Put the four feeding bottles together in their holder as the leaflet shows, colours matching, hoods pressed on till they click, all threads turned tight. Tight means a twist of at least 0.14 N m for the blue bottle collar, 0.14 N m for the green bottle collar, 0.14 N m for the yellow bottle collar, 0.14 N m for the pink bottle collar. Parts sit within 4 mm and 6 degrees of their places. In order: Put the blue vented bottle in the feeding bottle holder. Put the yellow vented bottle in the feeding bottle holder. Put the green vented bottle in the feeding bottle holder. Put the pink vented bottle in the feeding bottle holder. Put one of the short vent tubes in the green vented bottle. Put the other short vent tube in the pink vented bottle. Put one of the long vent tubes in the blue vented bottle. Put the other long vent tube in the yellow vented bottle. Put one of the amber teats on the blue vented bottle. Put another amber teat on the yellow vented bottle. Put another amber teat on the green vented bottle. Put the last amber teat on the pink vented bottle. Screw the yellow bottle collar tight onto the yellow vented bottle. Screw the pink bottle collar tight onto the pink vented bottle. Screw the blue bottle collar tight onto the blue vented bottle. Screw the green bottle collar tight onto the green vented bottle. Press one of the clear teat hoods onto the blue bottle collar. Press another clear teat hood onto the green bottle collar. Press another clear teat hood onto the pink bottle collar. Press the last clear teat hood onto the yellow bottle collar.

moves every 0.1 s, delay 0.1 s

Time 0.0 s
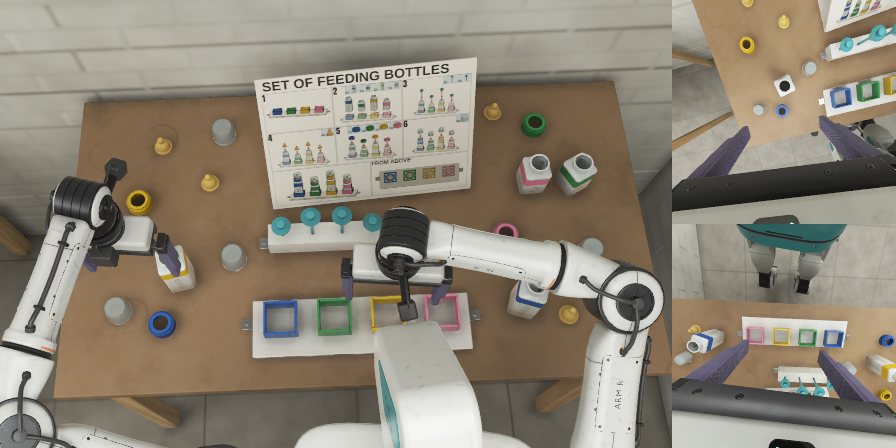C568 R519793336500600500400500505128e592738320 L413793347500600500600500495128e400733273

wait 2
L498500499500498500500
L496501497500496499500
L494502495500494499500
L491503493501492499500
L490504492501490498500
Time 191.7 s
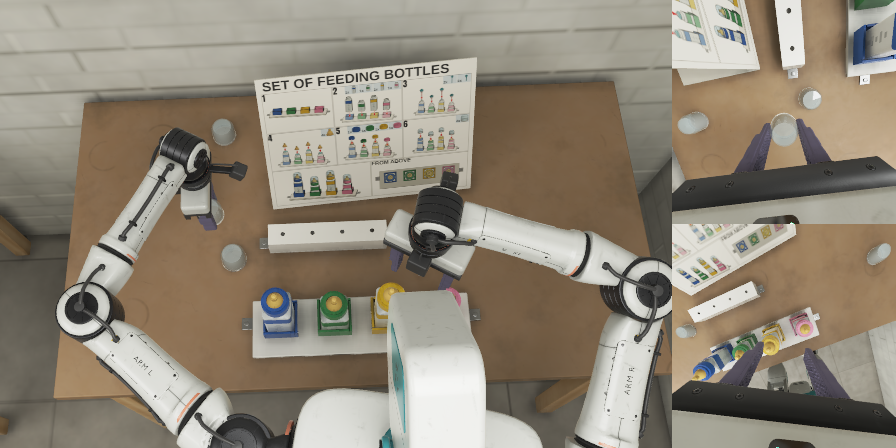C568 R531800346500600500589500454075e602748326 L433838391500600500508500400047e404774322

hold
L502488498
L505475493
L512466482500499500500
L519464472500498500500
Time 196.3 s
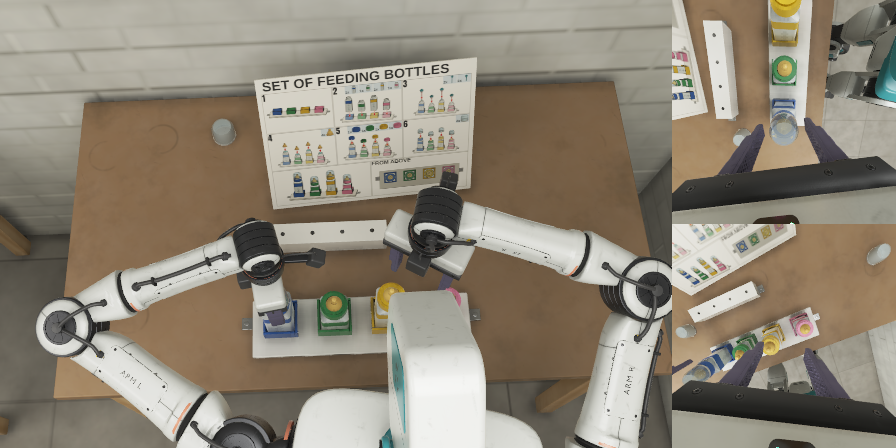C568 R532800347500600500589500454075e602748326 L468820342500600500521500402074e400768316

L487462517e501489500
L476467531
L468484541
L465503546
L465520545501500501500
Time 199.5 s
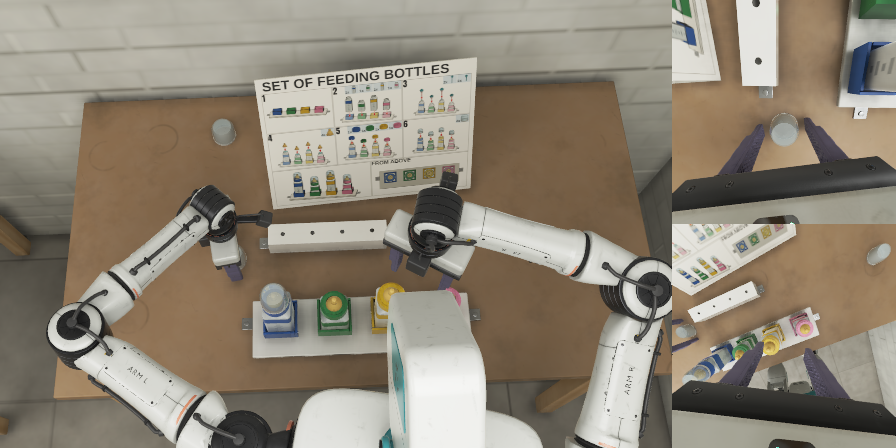C568 R532800346500600500589500454075e602748326 L443859375500600501521501402074e399780315

hold
hold
R502501501 L500498500
R515507505500498500500 L500489500
R530513510500496500500 L502478500
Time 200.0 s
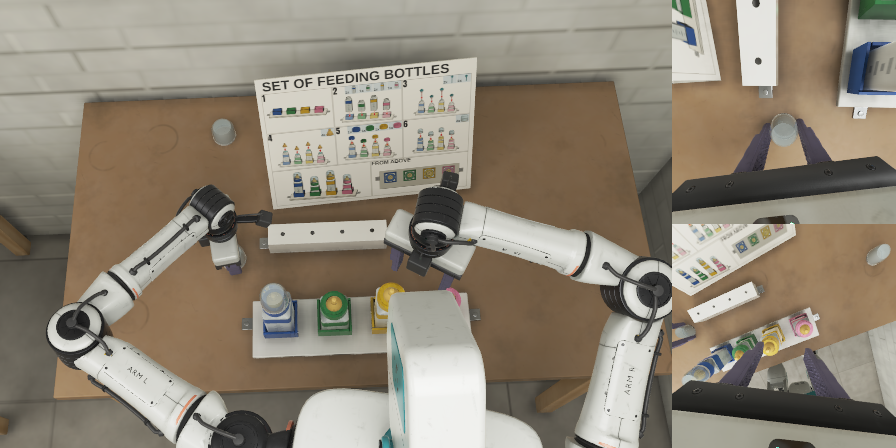C568 R533801347500600500589500454075e603748326 L443858375500600501521501402047e399780315

R542518515500494500500 L507466499e500488502
R549522518500491500500 L513458499499500500500
R551523518500489500500 L524459498
R552523518500489500500 L533464497
R552523518500488500500 L540470496
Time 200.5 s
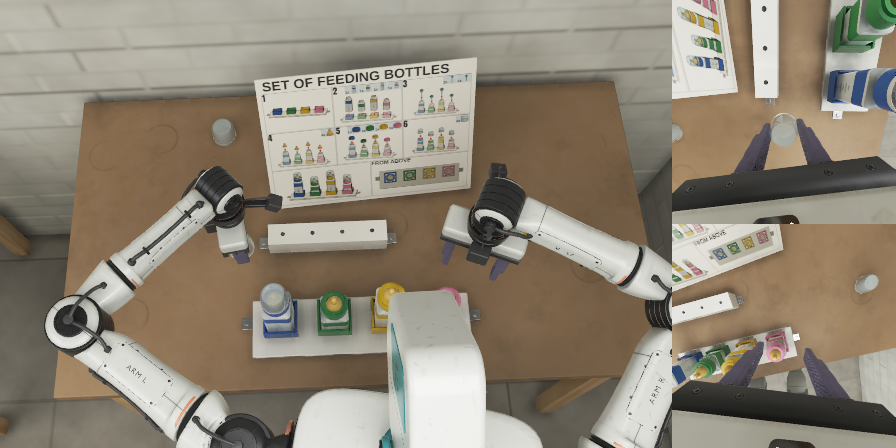C568 R555811355499600500594500467075e621757321 L449841374500600501521501402047e400774317

R552523518500487499500 L544475494
R551523519500487499500 L545478489
R551523519501487499500 L543478484500500499500e517488517
R552523518501487500500 L540478478e516486514
R552523518501487500500 L536478472e515487512
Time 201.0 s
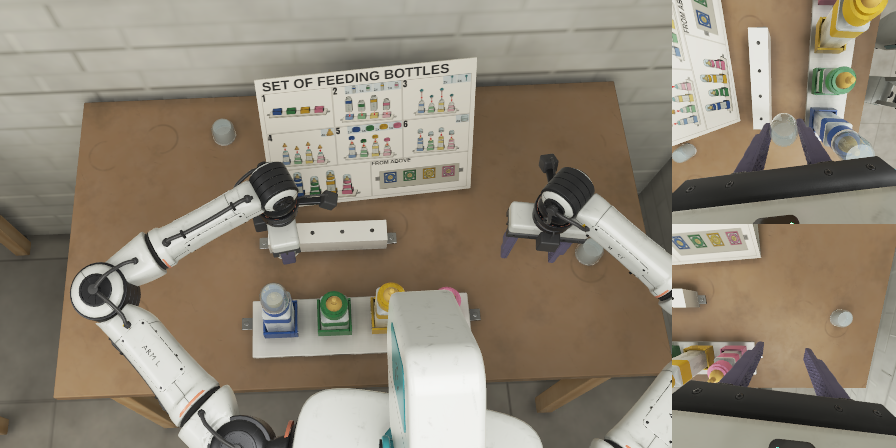C568 R587825366500600500600500493075e636767312 L475825368500600501521501402047e410769328

R552523518500487499500 L532479467
R551523519500488499500 L528482463
R550525518501489500500 L526489461
R546526517501491500500 L524496462
R535526513501494499500 L516508474
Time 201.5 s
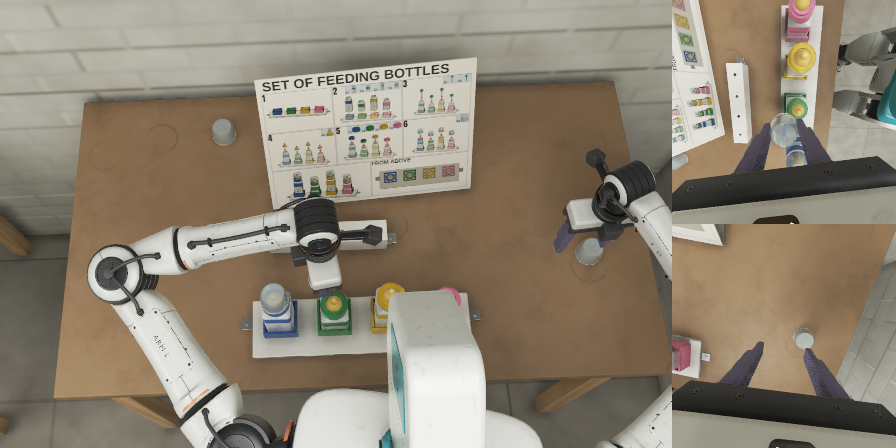C568 R613837375499600499599501514075e642774307 L490816351500600502521502402047e418762334

R521523508501496499500 L508517488
R509513504 L503513495
hold
hold
hold
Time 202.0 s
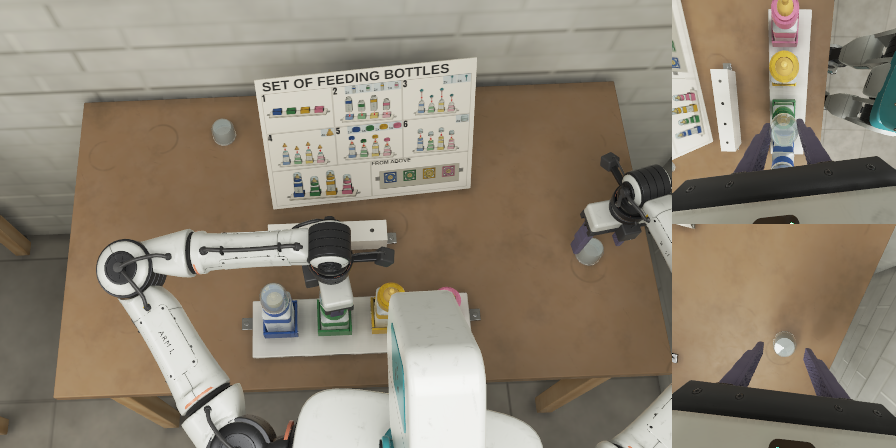C568 R624847379500600500598500521075e642778306 L495820343500600501521501402047e421763336

hold
hold
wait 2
R500508501 L500509501
R501516501 L500517501
R501521501 L500519501e499506500
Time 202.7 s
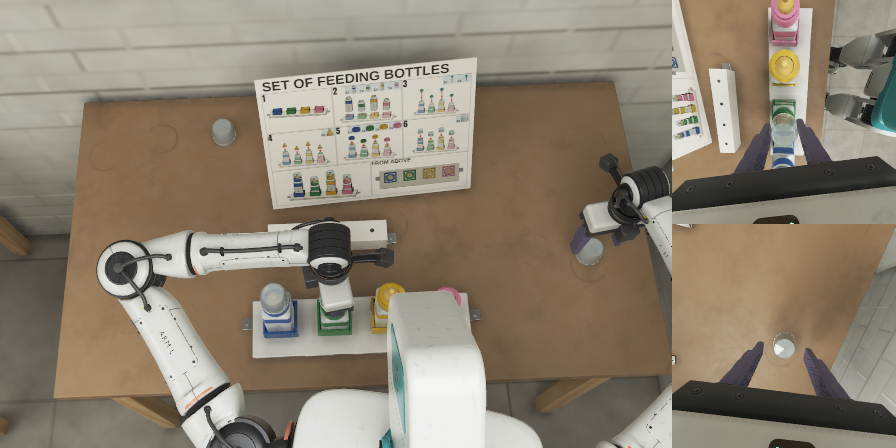C568 R624849379500600500598500520075e642778306 L495823343500600500521500402047e420764336

R500521500 L500518501e497504499
R500519500 L500515500
R500516500 L500512500
R500509500 L500509500
R500503500 L500507500
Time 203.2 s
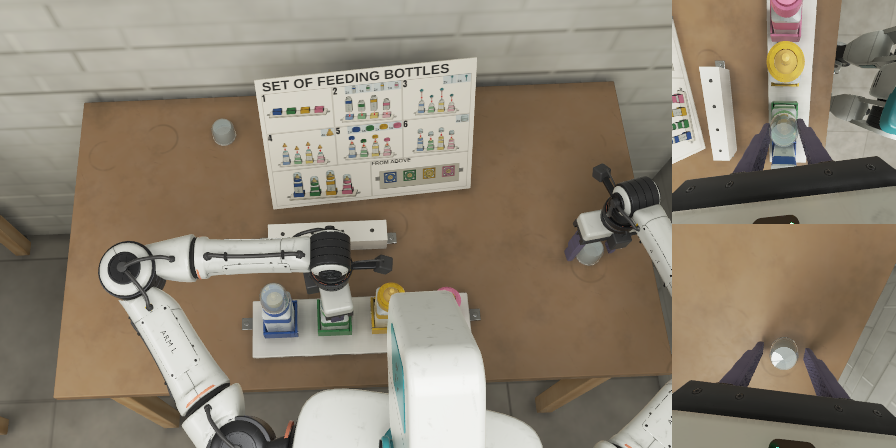C568 R624859379500600500598500521075e641783307 L495831343500600501521501402049e420767336

R500501500
hold
L499503500
L499501500
L500500500
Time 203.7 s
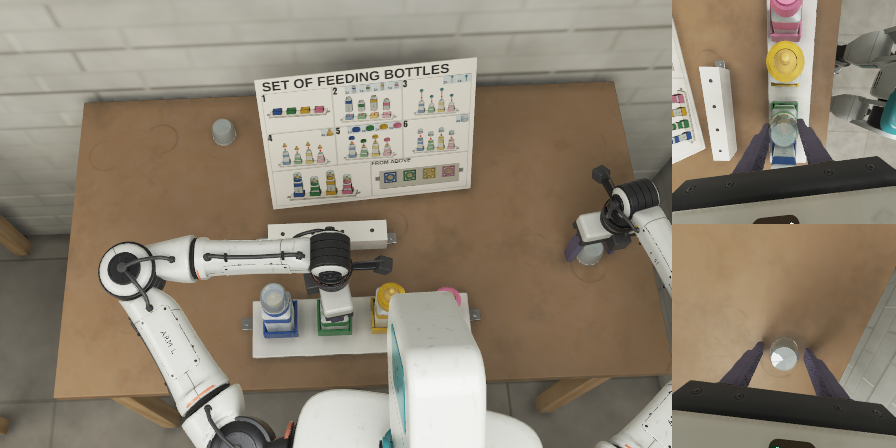C568 R624859379500600500598500521075e641783307 L495831343500600501521501402049e420768336

hold
hold
R500500500500499500463 L500500500500500500525
hold
R500500500500500500500
hold
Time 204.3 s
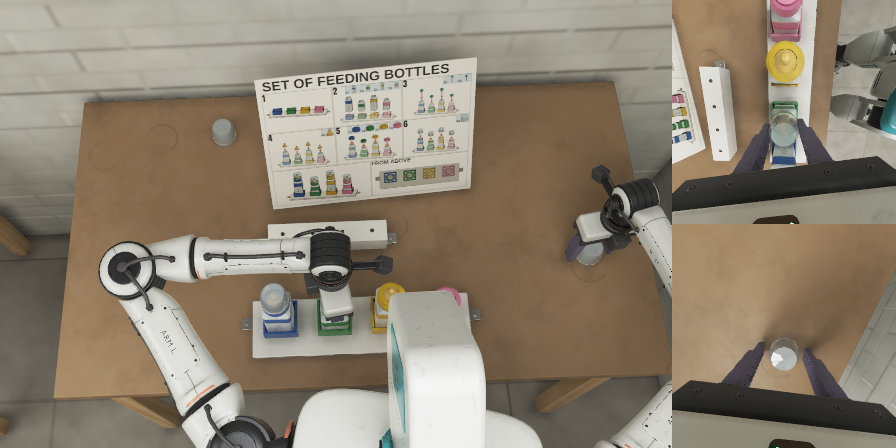C568 R624859379500600500598500521060e641783307 L495831343500600501521501402049e420768336

hold
hold
R500499500 L499497500
R499491500 L499483501
R496482498 L498467504500499500500
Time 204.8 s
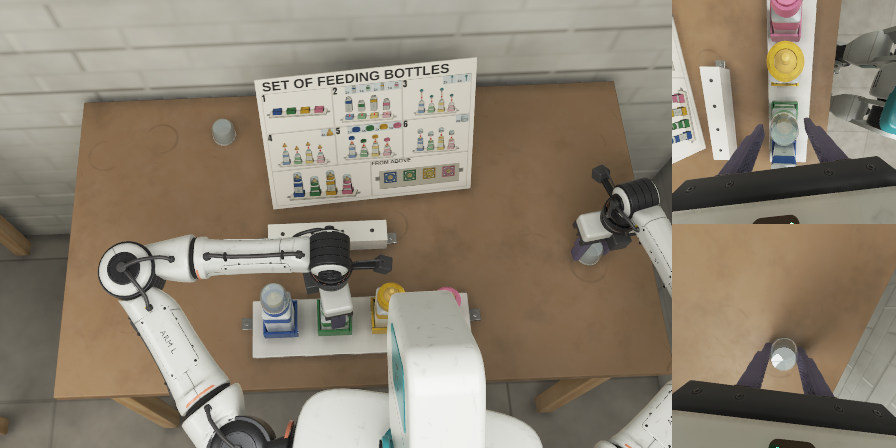C568 R624859379500600500598500521047e641783307 L495829343500600501521501402074e420767336

R486476493500498500500e503485499 L491460515500497498500
R476473490500496500500e503484498 L482461528501494496500
R468473487499495500500e502489497 L474474539501491494500
R464476484499494500500 L470488546502489494500
R462479483499493500500 L468498550503487493500
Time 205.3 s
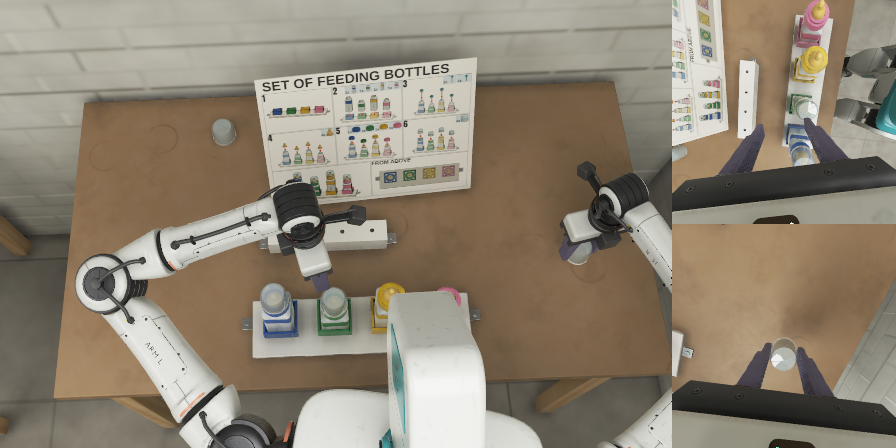C568 R612845374500600501596500527047e643776306 L486811358507600502532500405074e414763331

R462479483499492501500 L468503552504487493500
R462480483499492501500 L467504552505486493500
R462480484500492500500 L468504552505485492500e491505491
R461480483500491500500 L468504553506484492500e494504494
R461480483499491501500 L467503553507484493500e496505496
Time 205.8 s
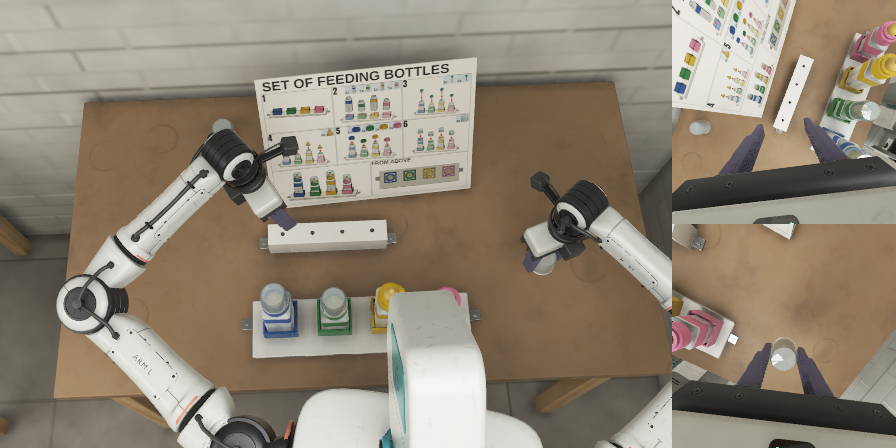C568 R591833365501600501591499542047e641772308 L468812386521597512556499417074e406767324

R462480484499491501500 L467503553508484493500e497505497
R462480483499491500500 L467503554508484493500
R462480483499491500500 L467504554508484494500
R462480484500492501500 L467504554509484494500
R461481483500492501500 L466506554509484495500
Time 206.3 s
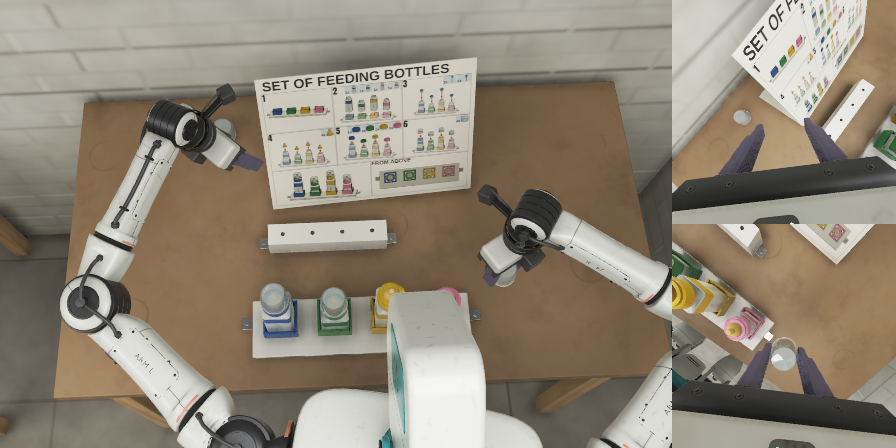C568 R569822355500600500582500557047e633766315 L449814415527591532578499437074e406770325

R461483482499492500500 L467511552509485496500
R462490484499494500500 L471523547509486496500
R464498485500495501500 L475536540508487497500
R476507490500496501500 L483548528508488498500e502519503
R489514495 L491552517507489498500e497520496
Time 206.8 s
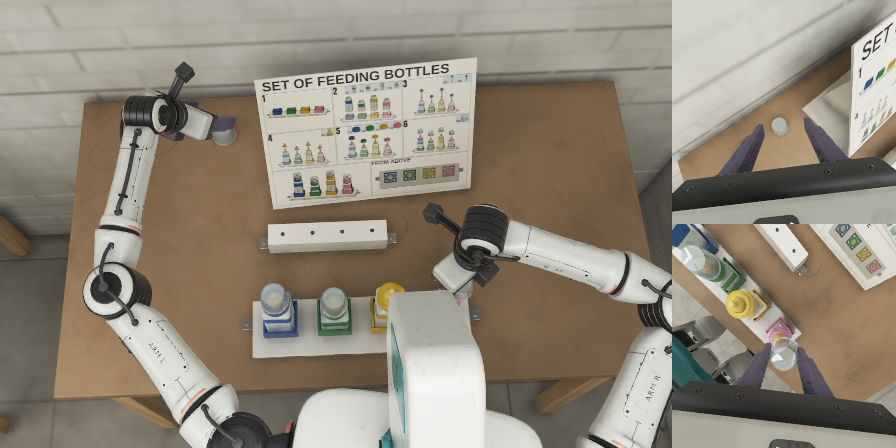C568 R549817346500600500574500567047e620762323 L432826440523583551591499460074e412776331

R496511498 L497546507505492499500e496519495
L500535502504495500500e496514496
L501519500
R501500500 L501506500
L501501500
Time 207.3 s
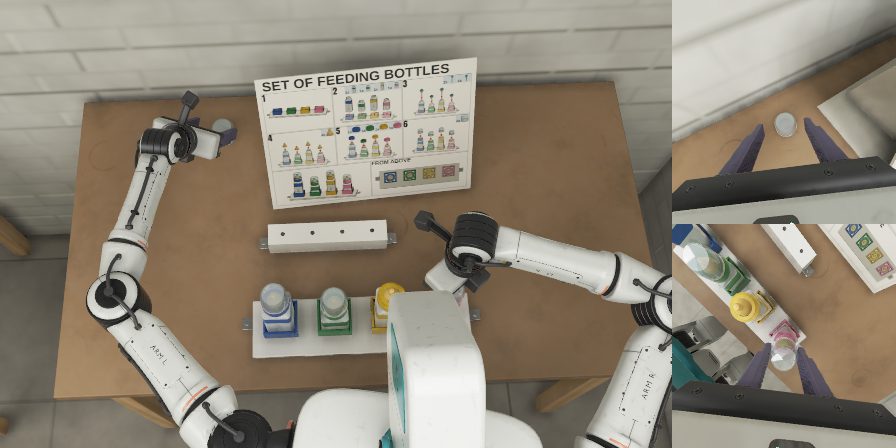C568 R547820346500600500574500567047e618763324 L431845443519579559595500470074e411784329

hold
hold
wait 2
R500508500 L502508504
R500516501 L503517507
R500519501 L504521509
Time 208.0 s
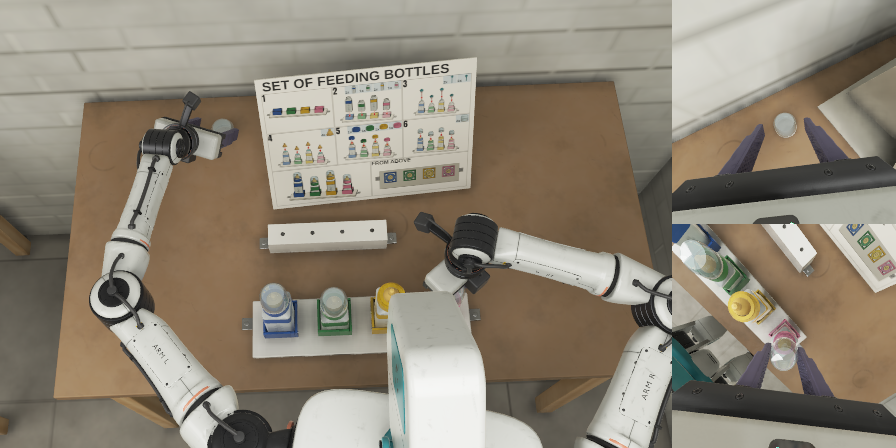C568 R547823346500600500574500567047e619764324 L431847444519579559595500469074e412785330

R500518500 L503521509
R500515500 L503519508
R500512500 L502516507
R500509500 L501509504
R500507500 L500503501
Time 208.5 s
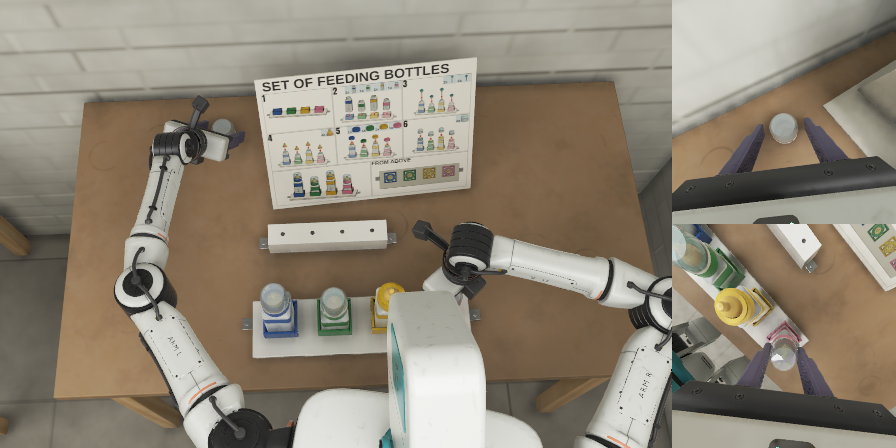C568 R547830346500600500574500567047e619769324 L433857448519579558595500469074e419790335

hold
hold
R500503500
R500501500
R500500500
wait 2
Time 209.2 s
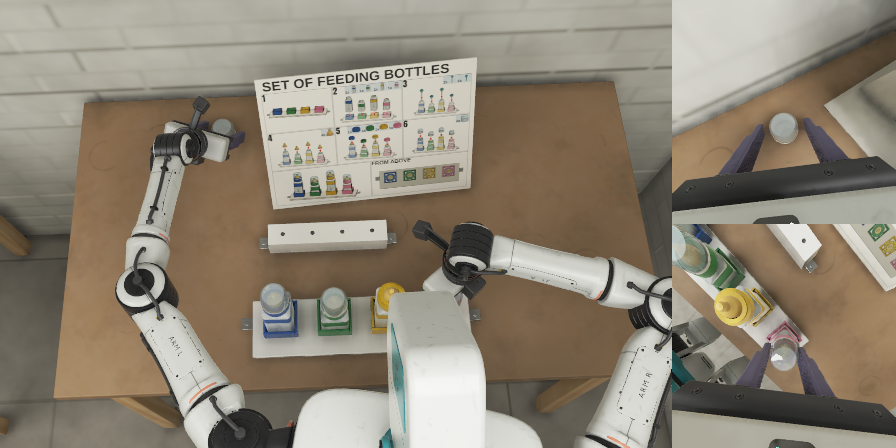C568 R547831346500600500574500567049e619769324 L433857448519579559595500469074e420791335

R500500500500500500525 L501500500500500500464
hold
L500500501
hold
L500500500
hold
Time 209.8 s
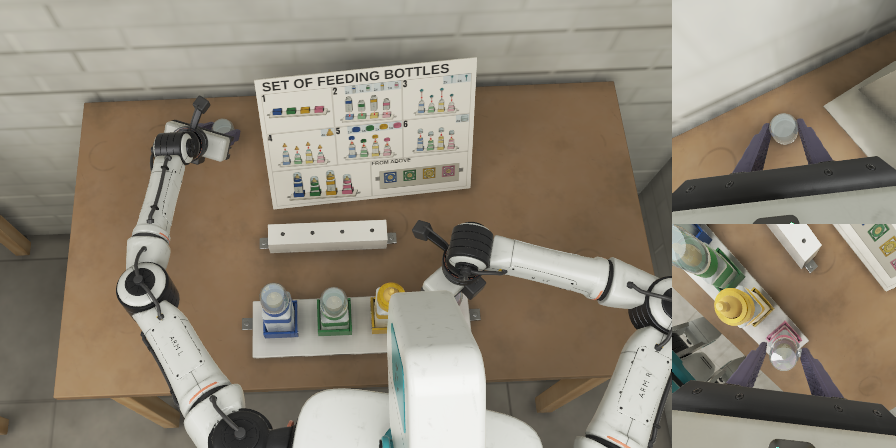C568 R547831346500600500574500567073e619769324 L433857448519579559595500469048e420791335

hold
hold
R500496500 L500493499
R500487500 L501479497
R503479499 L504468487500502500500
R508474498e505484495 L508464470499505500500
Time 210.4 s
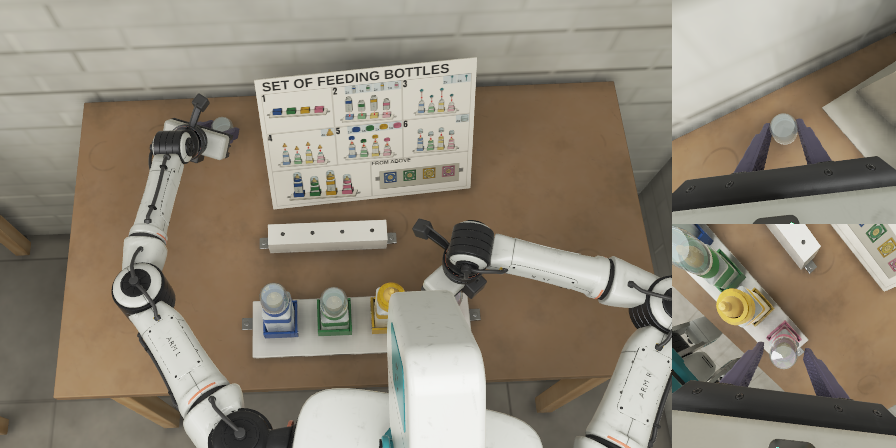C568 R547828346500600500574500567074e619768324 L433853448519579559595500469047e418789334

R516474496 L511466456499508499500e462480465
R524479493 L514472448500510499500
R531486491 L517479444499511499500
R534492491 L517481443499512499500
R535496491500500499500 L517482442499513499500
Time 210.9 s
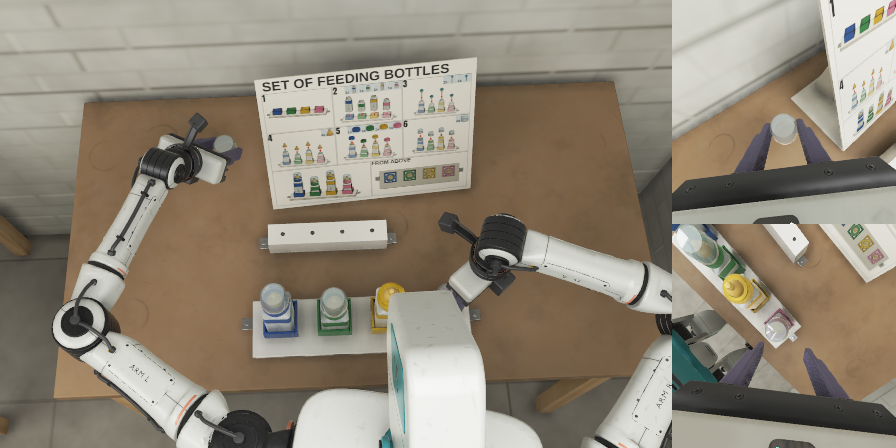C568 R558816343499600500574500567074e628762318 L440836424526579556590501457047e399780315

R535499490 L517483442499514500500
R533502491 L518483442499514500500
R530505492 L520482443499515499500
R523508494 L525482445499515499500
R514510496 L531481448499515499500
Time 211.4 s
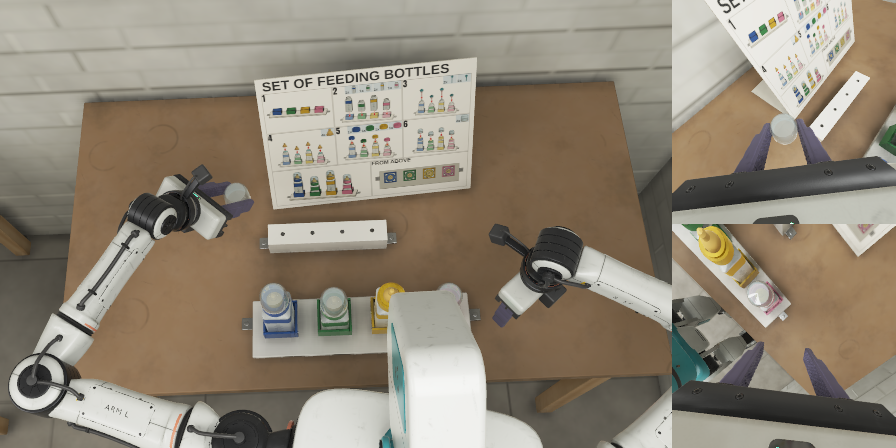C568 R576816338500600501574500567074e642765305 L449826392539579548577501436047e389776293

R507509498 L538481453499516500500
L544480460499516500500
L550481466499515499500
L554482471499515499500
L555481474500514500500
